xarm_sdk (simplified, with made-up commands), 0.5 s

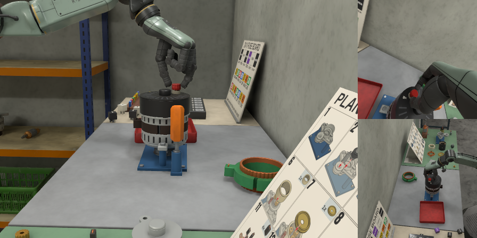R 640 -170 202, 0 1 -100, 73 -68 -1, 12, tips 20 34 148, 21 77 150, 8 54 76, -13 51 67. Base. Camera 238 -950 323, 45 86 -25, 89 -46 2
arm.set_servo_cartesian([639.6, -170.1, 202.1, -179.7, -0.4, 47.3])
arm.set_gripper_position(89)
arm.move_thumb(19.8, 34.2, 148.0)
arm.move_index(20.9, 77.2, 149.6)
arm.move_middle(8.2, 53.7, 76.2)
arm.move_ring(-13.4, 51.2, 67.2)
base.move(0.0, 0.0, 0.0)

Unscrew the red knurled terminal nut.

arm.set_servo_cartesian([639.8, -170.4, 202.2, -179.8, 0.1, 6.2])
arm.set_gripper_position(107)
arm.move_thumb(19.6, 32.2, 149.0)
arm.move_index(20.4, 79.7, 149.6)
arm.move_middle(8.2, 51.6, 85.6)
arm.move_ring(-13.3, 48.6, 78.6)
